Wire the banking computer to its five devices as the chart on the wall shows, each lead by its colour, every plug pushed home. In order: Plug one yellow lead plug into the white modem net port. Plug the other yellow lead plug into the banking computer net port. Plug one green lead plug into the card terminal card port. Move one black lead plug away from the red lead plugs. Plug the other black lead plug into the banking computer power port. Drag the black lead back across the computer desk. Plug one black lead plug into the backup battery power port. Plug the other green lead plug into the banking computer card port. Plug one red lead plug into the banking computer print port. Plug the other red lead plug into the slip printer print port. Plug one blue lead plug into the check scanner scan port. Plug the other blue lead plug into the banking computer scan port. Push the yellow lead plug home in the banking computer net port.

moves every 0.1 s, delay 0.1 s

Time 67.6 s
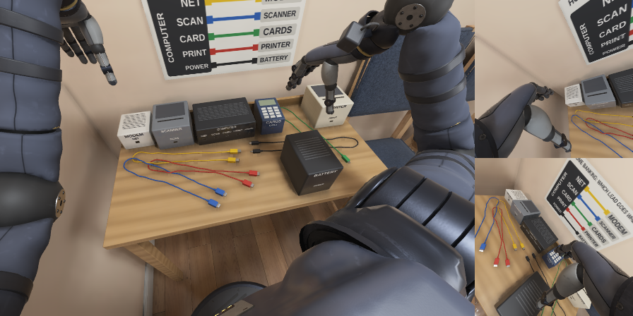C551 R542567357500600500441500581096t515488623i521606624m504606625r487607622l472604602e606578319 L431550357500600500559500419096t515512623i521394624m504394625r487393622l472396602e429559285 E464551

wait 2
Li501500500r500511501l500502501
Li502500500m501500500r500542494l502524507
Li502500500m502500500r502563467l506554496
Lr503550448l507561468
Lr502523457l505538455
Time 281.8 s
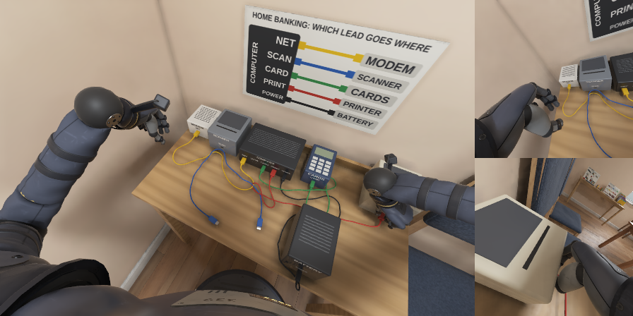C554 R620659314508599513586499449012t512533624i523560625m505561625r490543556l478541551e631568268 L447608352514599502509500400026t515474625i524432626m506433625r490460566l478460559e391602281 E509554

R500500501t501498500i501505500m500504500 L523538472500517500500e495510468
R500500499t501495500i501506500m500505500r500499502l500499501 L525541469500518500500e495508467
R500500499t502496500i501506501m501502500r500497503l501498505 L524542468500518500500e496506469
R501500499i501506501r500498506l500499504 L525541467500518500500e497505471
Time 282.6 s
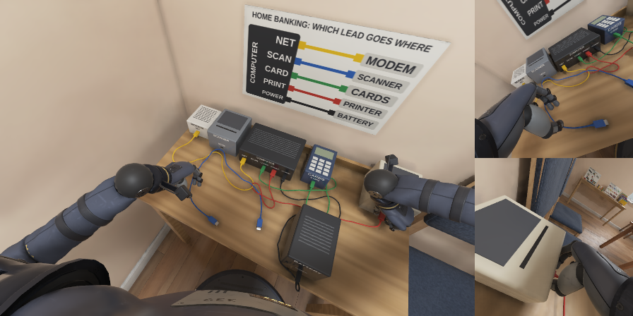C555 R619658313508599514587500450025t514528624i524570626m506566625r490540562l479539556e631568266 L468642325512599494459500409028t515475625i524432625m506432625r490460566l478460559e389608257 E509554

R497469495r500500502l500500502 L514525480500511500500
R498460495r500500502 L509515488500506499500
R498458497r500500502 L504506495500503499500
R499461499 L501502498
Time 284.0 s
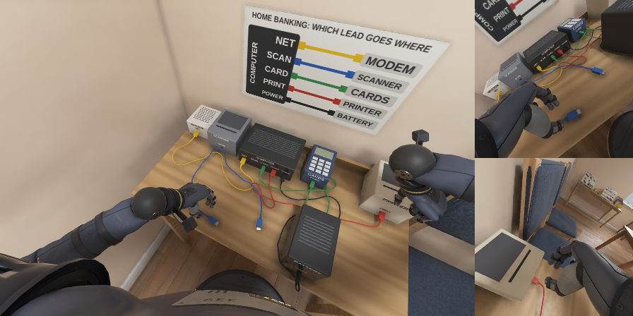C555 R618632311508599514587500450024t515527624i524567626m506566625r490540566l479539560e636558258 L475655315512599492443500418028t515475625i524432625m506432625r490460566l478460559e390609253 E509554

L509521492500501500500
L508519493
L505515495
L503510497
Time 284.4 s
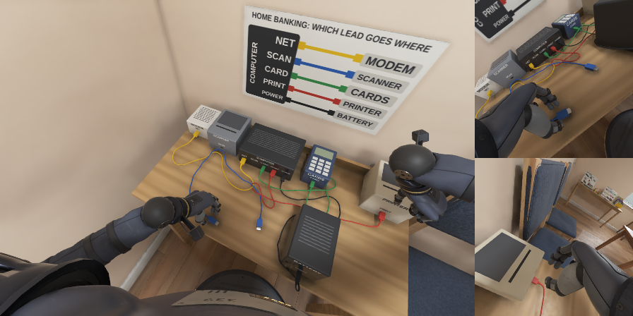C555 R618632311508599514587500450024t515527624i524567626m506566625r490540566l479539560e636558258 L478662313511599492442500418028t515475625i524432625m506432625r490460566l478460559e393612250 E509554

L501506499
hold
hold
hold
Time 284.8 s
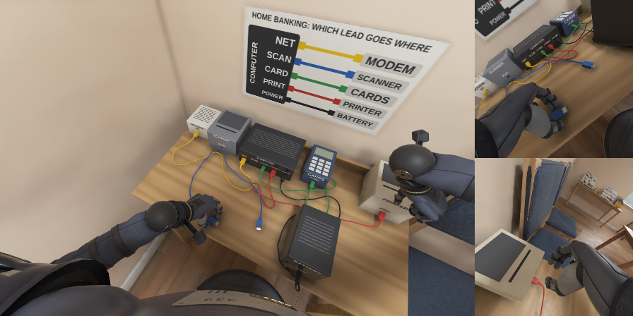C555 R618632311508599514587500450024t515527624i524567626m506566625r490540566l479539560e636558258 L479666312512599492442500419028t515475625i524432625m506432625r490460566l478460559e394613249 E509554

Lt500493500i500508500m500509500
L500501500500501500500i500511500m500511500
Lt500493500i500505500m500506500
Lt500494500i500504500m500504500
Lt500493498i499503499m500503499
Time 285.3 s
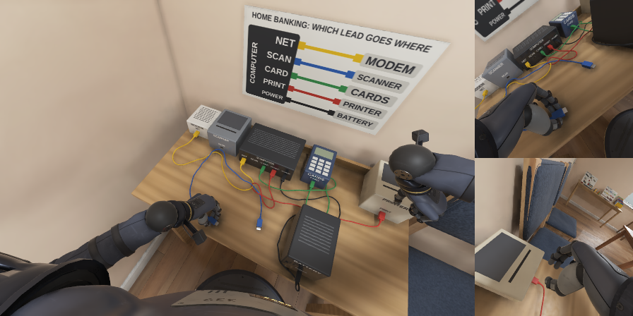C555 R618632311508599514587500450024t515527624i524567626m506566625r490540566l479539560e636558258 L479666312512599492441500419015t515470625i524440626m506440626r490460566l478460559e394613250 E509554

Lt501483494i498509497m500508496r500500498l501500498
Lt503475490i497513495m500512494r500500497
L499500500t502478492i498511496m499511495l501500497
L500498500t502477491i498512496m499512495r500500497
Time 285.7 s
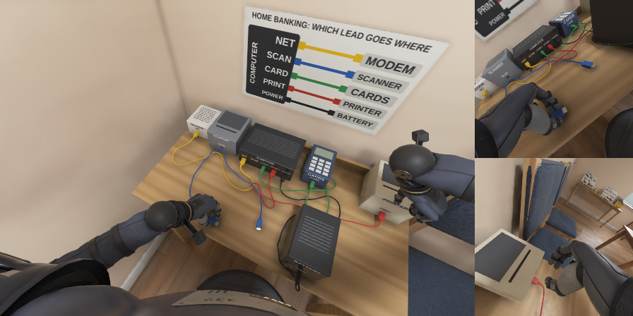C555 R618632311508599514587500450024t515527624i524567626m506566625r490540566l479539560e636558258 L479666312511599492441500419011t515467624i523441625m506441625r490460564l479460558e394613250 E509554

L500495500r500500497l500500498
L501489503500499500500t502478492l500500498e502502501
L502483507500498500500t502479492m499511495r500500497l500500498e504504504
L505480516500497500500i499511496l500499498e508506512
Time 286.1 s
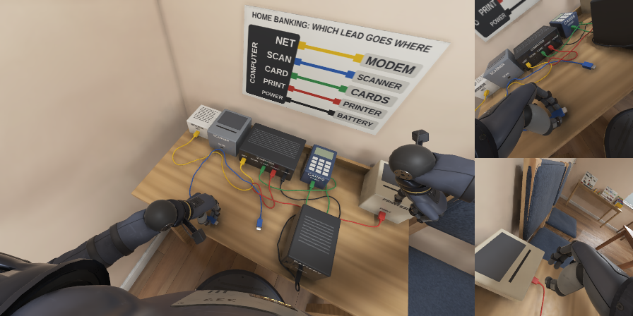C555 R618632311508599514587500450024t515527624i524567626m506566625r490540566l479539560e636558258 L479663312511599492442500419011t515467624i523441626m506441625r490460561l479460555e394613250 E509554

L507481526500495500500t502480493m500510495r500499497l500499498e514509519
L509486535500493500500t502481493i499510496l500499498e516508530
L511490542500491500500m500509496r500499498l500499498e517507537
L511490544500490500500t502481494i498509497r500499499e522508534
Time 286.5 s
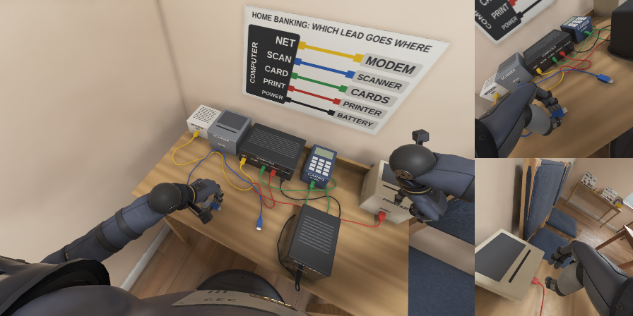C555 R618631311508599514587500450024t515527624i524567626m506566625r490540566l479539560e636557258 L482656323512599492448500414011t515468624i524441625m507441625r490459558l478459552e399616258 E509554

L510488542500489500500e521505533
Re500496501 L506484535500486500500e517500530
L502481527501483501500t502480493r499499499e513498524
L498483518501481500500e493481535
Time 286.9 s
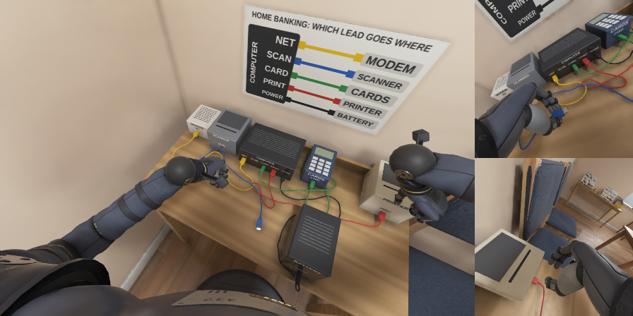C555 R618632311508599514587500450024t515527624i524567626m506566625r490540566l479539560e636557258 L486650341513599494464499407012t515468624i524441625m506441625r490459557l478459551e407618273 E509554

L495488510500479500500t502481494r500499499e473457551
L491492508500478500500e475447555
L488496508500475500500t502482494r500499500e487452547
L487499507500473500500e500466535
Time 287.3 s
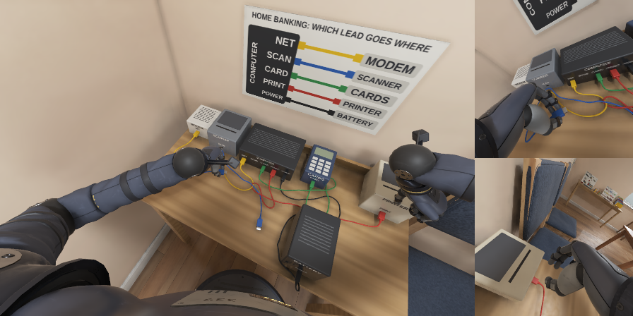C555 R618632311508599514587500450024t515527624i524567626m506566625r490540566l479539560e636557258 L485645347514599499491500400012t515468624i524441625m506441625r490458556l478458551e401603293 E509554

L488500507500472500500e509483523
L489500507499471500500e515498515
L489500507499470500500e518500514
L490500508500470500500e518493518
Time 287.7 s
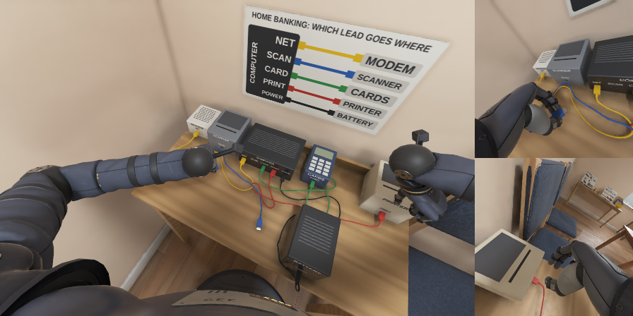C555 R618632311508599514587500450024t515527624i524567626m506566625r490540566l479539560e636557258 L479644351513599505537500407012t515468624i524441625m506441625r490457556l478458551e403594304 E509554

L490502508500471500500e518488520
L490505508499471500500e518488519
L490510507499473501500e518491516
L491514506500477501500e516495512
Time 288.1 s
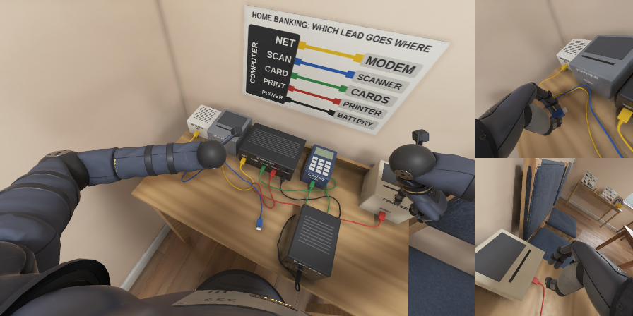C555 R618632311508599514587500450024t515527624i524567626m506566625r490540566l479539560e636557258 L474646355510599510574500433012t515468624i524441625m506441625r490457556l478458551e411590312 E509554

L494515504500484500500e512498507
L497512503500490500500e508500504
L499506501
L499502500500499500500
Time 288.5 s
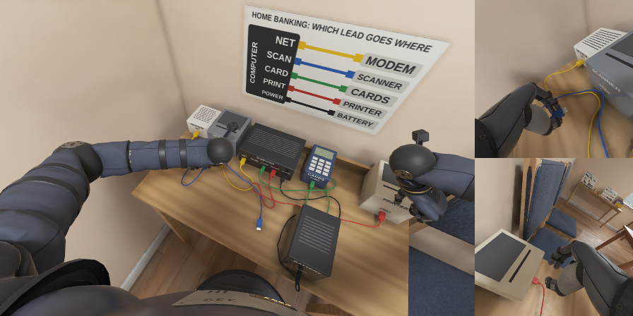C555 R618632311508599514587500450024t515527624i524567626m506566625r490540566l479539560e636557258 L471651357506599512589500453012t515468624i524441625m506441625r490457556l478458551e416589315 E509554

hold
hold
L503502506e504494505
L506505513e510489510
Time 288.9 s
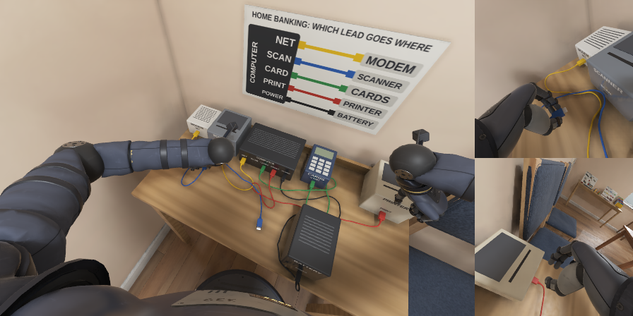C555 R618631311508599514587500450024t515527624i524567626m506566625r490540566l479539560e636557258 L471652357506599512590500456012t515468624i524441625m506441625r490457556l478458551e416589315 E509554

L511507523501501499500e517487514
L514511530502501499500e523486515
L514511532e526488514
L513510528e524495508
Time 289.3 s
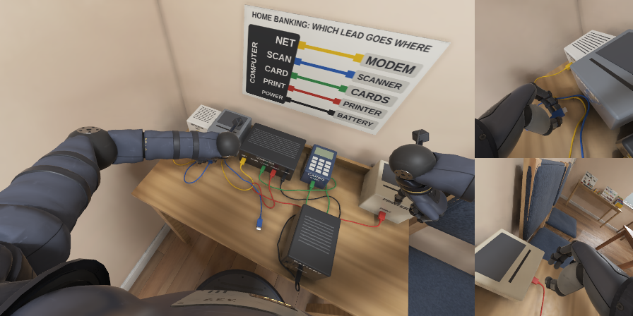C555 R618631311508599514587500450024t515527624i524567626m506566625r490540566l479539560e636557258 L475656366507599514589500455012t515468624i524441625m506441625r490457556l478458551e424584321 E509554

L509508518501501499500
L505505509
L501502504
hold
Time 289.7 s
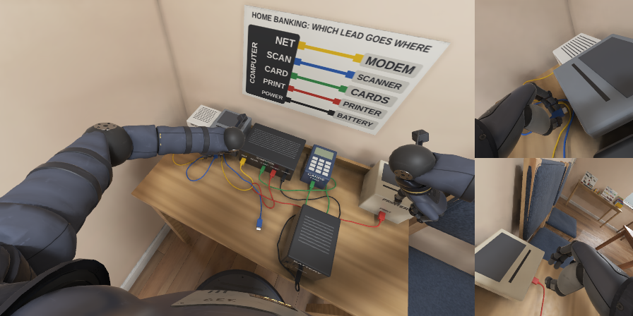C555 R618632311508599514587500450024t515527624i524567626m506566625r490540566l479539560e636557258 L479660375508599515589500454012t515468624i524441625m506441625r490457556l478458551e431583323 E509554

hold
hold
hold
L501500502
L502500504500499500500
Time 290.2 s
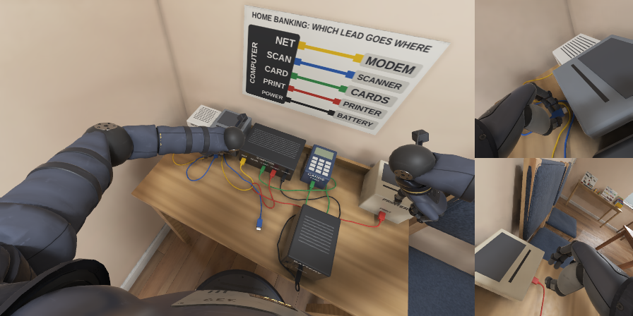C555 R618632311508599514587500450024t515527624i524567626m506566625r490540566l479539560e636557258 L479660376508599515589500454012t515468624i524441625m506441625r490457556l478458551e431583323 E509554

L503499505
L503499506
L503500506
L504500505
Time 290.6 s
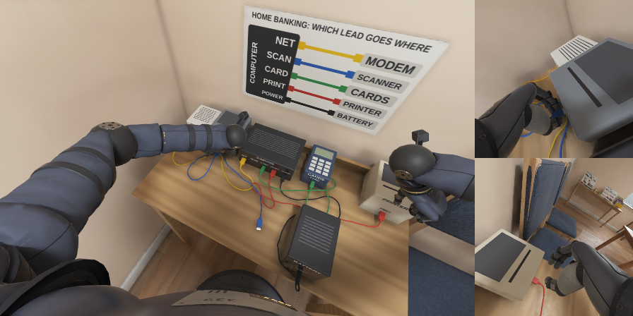C555 R618632311508599514587500450024t515527624i524567626m506566625r490540566l479539560e636557258 L480659378508599515589500455012t515468624i524441625m506441625r490457556l478458551e433583324 E509554

L504500505500499500500
L504500505
L503500504500499500500
hold
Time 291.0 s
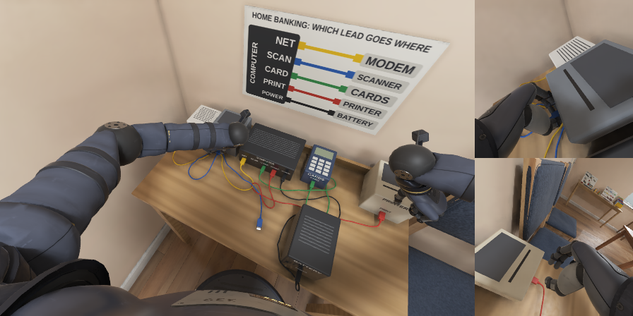C555 R618632311508599514587500450024t515527624i524567626m506566625r490540566l479539560e636557258 L482660380507599515590500456011t514468624i524441625m506441625r490457556l478458551e437583324 E509554

hold
L503500504500500500500t504479492i498510496m499511495
L505500506t505468486i497515494m499516492
L506500507500499500500t506466484i497516493m499517491
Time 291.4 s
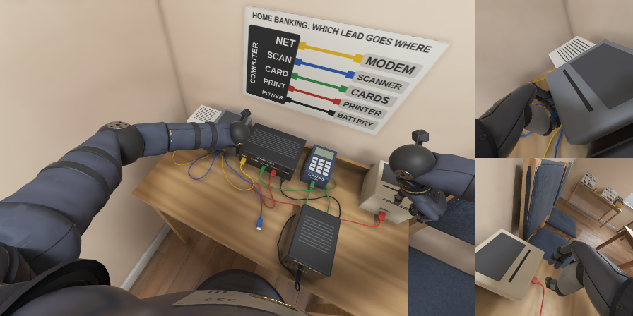C555 R618632311508599514587500450024t515527624i524567626m506566625r490540566l479539560e636557259 L482660381507599514590500457011t513468624i523442625m506441625r490457556l478458551e438583325 E509554

L507500508t507466484i498517493
L508500509501499499500i498517493
L508501509
hold
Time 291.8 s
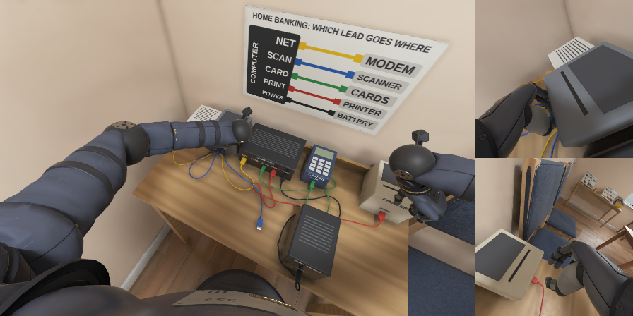C554 R618631311508599514587500450024t515527624i524567626m506566625r490540566l479539560e636557259 L483660382506599514591500458010t512467624i524442625m504441625r490457556l478458551e441583325 E509554

hold
hold
Lt503482494i498509497m501509496
L505501505t501500500i501500500m500501500
L503501504t500501500i500499500m500499500
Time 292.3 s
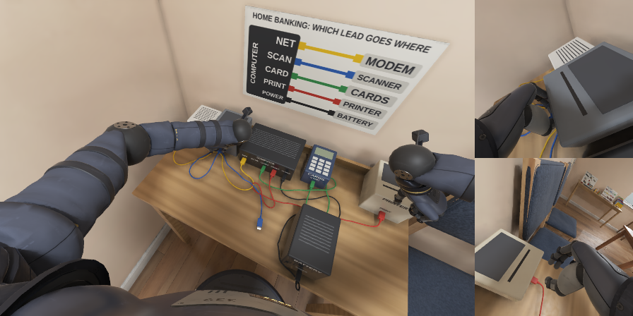C554 R618631311508599514587500450024t515527624i524567626m506566625r490540566l479539560e636557259 L483660383506599514591501459011t511467624i523441625m505440625r490457556l478458551e441583325 E509554

L502501502t501502500i501497500m499497500
L501501501t500503500i501496500m499496500
L500501501t501505500i501493500m500494500r500501502l500501501
R500500501 L499500501500500500500t502503500i501492501m501496500r500502504l501503503
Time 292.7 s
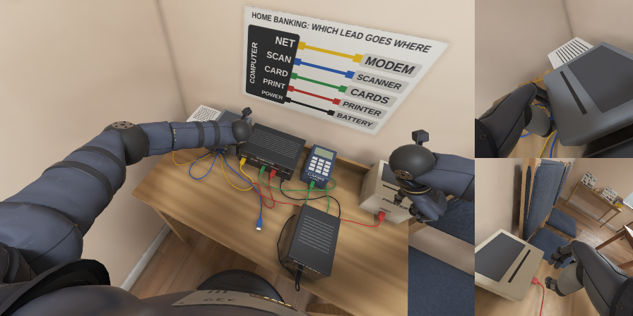C555 R618632311508599514587500450024t515527624i524567626m506566625r490540566l479539560e636557258 L483660382506599515591500459017t512471624i523440625m504437626r490457556l478459551e440583325 E509554

L499498501i501492501m502498500r500501503l501502505
L498492500t502500500i501493501r500501506
L497485498500499500500i501494501l500500502
R499500500 L498479493500496500500r500501505l500500502
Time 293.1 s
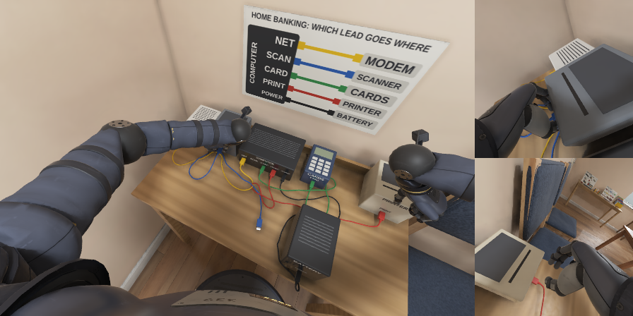C555 R618632311508599514587500450024t515527624i524567626m506566625r490540566l479539560e636557258 L483658382506599515591500459025t514473624i524433625m506434626r490459561l479461555e439583325 E509554

L501478489500492500500i500501500r500500502
L506484485500484500500t501499500i500503499r500500502l500500502
L510491482499477500500e521498503
R501500499 L513497481499472500500i500502500l501500502e528499502
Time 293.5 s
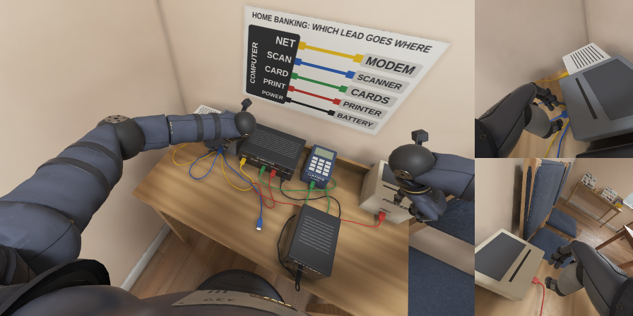C555 R618632311508599514587500450024t515527624i524567626m506566625r490540566l479539560e636557258 L484649376504599516597500477025t515473624i524432625m506434626r490460566l478461558e439580326 E509554

L513500481500470500500e530499501
L513501479499469501500e530498500
L513501480499469501500e529494500
L513501480500470500500e525491501
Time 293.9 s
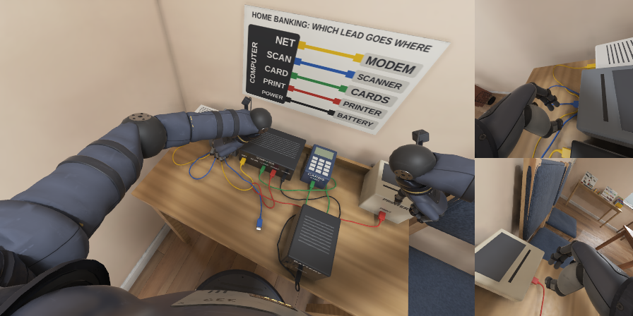C555 R618632311508599514587500450024t515527624i524567626m506566625r490540566l479539560e636557258 L489649368497599516599500516024t515472624i524433625m506434626r490460566l479461559e451579326 E509554

L513500481500470500500e521490500
L513500481499469500500e519495498
L513500480499469499500e513498498
L512500480500470499500e507501499
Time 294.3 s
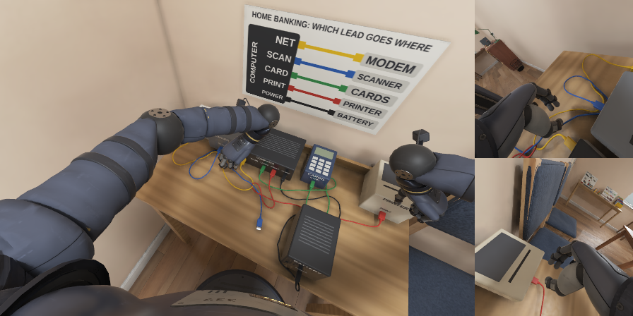C555 R618631310508599514587500450024t515527624i524567626m506566625r490540566l479539560e636557258 L495649358490599512577500564024t515472624i524433626m506434626r490460566l479461559e461576326 E509554

L512500481500470500500e503504498
L512500481500469500500
L512500481500469499500
L512500481500470499500
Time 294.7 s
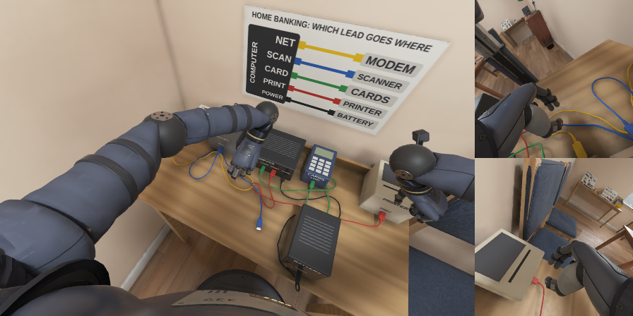C555 R618631310508599514587500450024t515527624i524567626m506566625r490540566l479539560e636557258 L501649350486599506539500592024t515472624i524433626m506434626r490460566l479461559e462577325 E509554

L512500481499470500500
L511500480499469500500
L511500481500469499500
L512500481500469499500
